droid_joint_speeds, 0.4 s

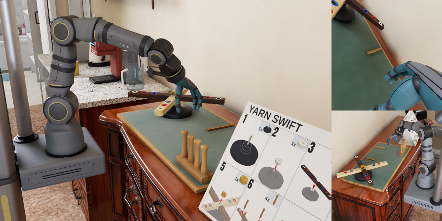R joints 22 4 -20 103 31 51 -70, 425 -228 160, -4 -13 -99, 98 20 -6, 60, tips 12 3 105, 18 75 105, 4 76 105. Torso joints 592. Base. Camera -118 -1275 565, 38 86 -33, 91 -41 -2

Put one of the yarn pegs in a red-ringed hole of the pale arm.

[0.30, -0.07, -0.20, 0.06, 0.49, 0.09, -0.97, 0.26, 0.000, 0.000, 0.000, 0.000, 0.000, 0.000, 0.000, 0.000, 0.000, 0.000, 0.000, 0.000, 0.000]
